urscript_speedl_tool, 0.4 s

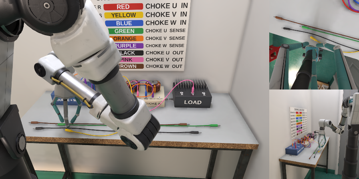R -298 546 690, -13 99 4, 93 14 -33, 26, tips 0 -29 200, 13 8 199, -13 7 199. Base. Camera 616, -2 50 87, 100 3 0

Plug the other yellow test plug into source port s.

speedl(in_tool([0.031, -0.024, 0.102, -0.18, 0.00, 0.00]), a=5)
rq_move(216)
set_thumb([0.000, 0.000, 0.000])
set_index([0.000, 0.000, 0.000])
set_middle([0.000, 0.000, 0.000])
set_base([0.000, 0.000, 0.000])
